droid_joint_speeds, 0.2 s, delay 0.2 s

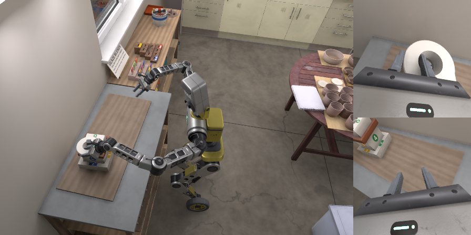R joints 114 80 -97 119 -91 56 18, 482 -283 244, 67 31 -67, 42 -91 0, 50. L joints 104 39 -93 63 -101 47 21, 723 274 283, 81 -11 -57, -14 -99 0, 40. Torso joints 318. Base. Camera 237 1136 1613, -3 -66 -75, -100 0 4

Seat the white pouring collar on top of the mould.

[0.00, 0.00, 0.00, 0.00, 0.00, 0.00, 0.00, 0.55, -0.06, -0.25, -0.07, 0.06, -0.27, -0.02, 0.41, 0.73, 0.000, 0.000, 0.000, 0.00]
